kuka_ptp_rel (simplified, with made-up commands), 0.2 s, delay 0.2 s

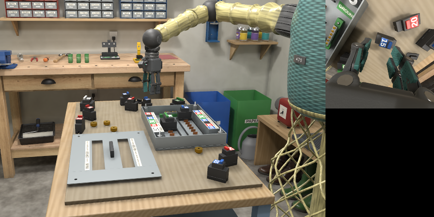R joints 107 78 60 115 -93 -76 19, 608 -482 116, 1 0 -100, 29 -96 0, 48. Torso joints 749. Base. Camera 1054 1020 528, -30 -90 -31, -95 31 2

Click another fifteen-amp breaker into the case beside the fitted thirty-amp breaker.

PTP_REL {A1 -0.25, A2 -0.20, A3 -0.21, A4 -0.52, A5 0.34, A6 0.33, A7 -0.11}
